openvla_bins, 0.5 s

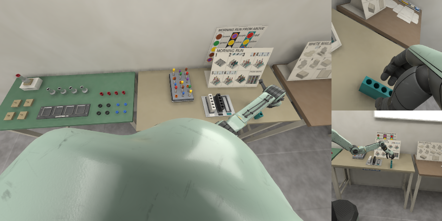R 647 -53 834, -3 25 97, 100 -7 5, 38, tips 19 28 149, 31 84 150, 8 84 150, -14 48 80. Base. Camera 853, 0 -43 -90

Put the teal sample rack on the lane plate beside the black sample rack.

149 138 139 125 127 127 83 128 128 128 128 128 128 128 128 128 128 128 128 128 128 128
